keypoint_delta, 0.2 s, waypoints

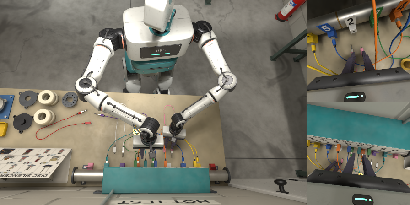R 50 943 43, 0 93 -37, -100 1 1, 29. L 198 1151 111, -5 90 -42, -99 0 13, 29. Base. Camera 1214, 9 94 32, 100 -9 0

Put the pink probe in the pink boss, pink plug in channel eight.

R500500500 L497522493500499499500499499 B500500500
